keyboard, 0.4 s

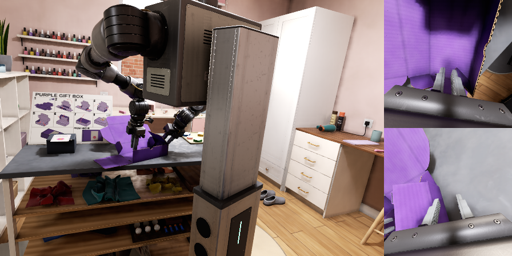R -117 380 1241, -50 80 34, 77 23 60, 39. L -259 378 1094, -12 98 15, 60 19 -78, 16. Base. Camera 1238, 2 23 97, 100 -9 0

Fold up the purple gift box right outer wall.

R> d6 f18 w3 i9 l12 x16 L> d2 w1
